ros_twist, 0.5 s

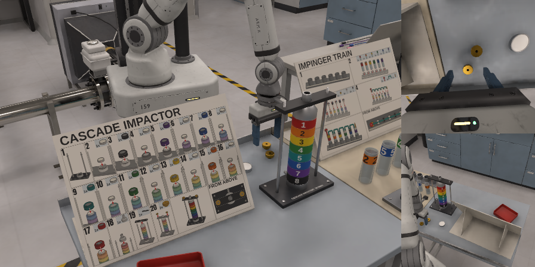R 345 300 40, 1 1 -100, 24 -97 -1, 72. Base. Camera 1304 -193 683, -83 24 -51, 30 95 -3

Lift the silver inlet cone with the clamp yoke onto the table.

twist: {linear: {x: 0.041, y: -0.033, z: 0.241}, angular: {x: -0.01, y: 0.00, z: 0.90}}
gripper: {position: 0.073}
cmd_vel: {linear: {x: 0.000, y: 0.000}, angular: {z: 0.000}}
